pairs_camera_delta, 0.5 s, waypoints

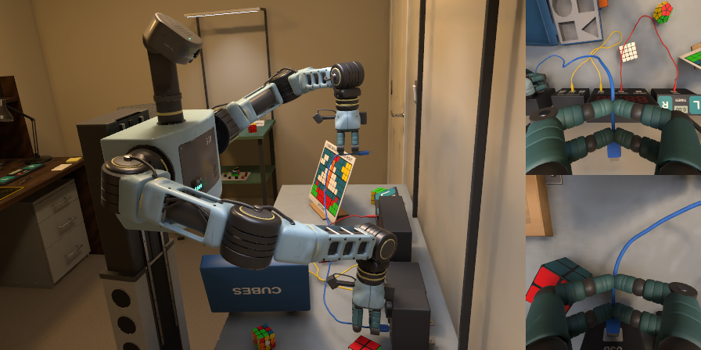R 226 349 984, -4 94 33, 18 -32 93, 0, tips 19 -5 109, 19 7 110, -19 7 109, -19 -7 109. L 233 -48 1192, 8 95 32, 19 -33 93, 0, tips 19 5 110, 19 -7 110, -19 -6 109, -19 7 109. Base. Camera 701, -8 -94 -32

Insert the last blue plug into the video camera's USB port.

R: position x=+15 y=-1 z=-5 rotation rx=-0.1 ry=+0.1 rz=-0.2 thumb thumb_x=+0 thumb_y=+8 thumb_z=-6 index index_x=+0 index_y=-13 index_z=-10 middle middle_x=+0 middle_y=-11 middle_z=-9 ring ring_x=+0 ring_y=+11 ring_z=-9 | L: position x=+0 y=+0 z=-1 rotation rx=+0.0 ry=+0.0 rz=+0.1 thumb thumb_x=+0 thumb_y=-5 thumb_z=-4 index index_x=+0 index_y=+7 index_z=-5 middle middle_x=+0 middle_y=+5 middle_z=-4 ring ring_x=+0 ring_y=-5 ring_z=-4 | base forward=+0 left=+0 turn_left=+0.0
